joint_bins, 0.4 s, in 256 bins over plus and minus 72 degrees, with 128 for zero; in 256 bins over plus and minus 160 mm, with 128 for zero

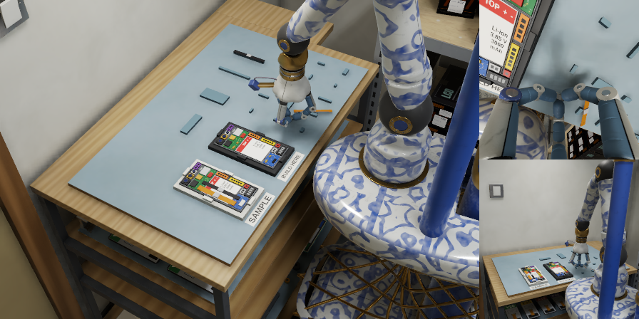R joints -3 9 -16 141 4 31 82, 337 -61 44, 0 -1 -100, -13 -99 1, 10, tips 0 -13 132, 12 6 132, -11 6 133. Torso joints 486. Base. Camera -28 999 1120, 29 -61 -74, -91 -40 -3

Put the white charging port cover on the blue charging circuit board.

105 126 139 131 124 127 166 12 128 128 128 128 128 128 128 128 128 128 128 128 128
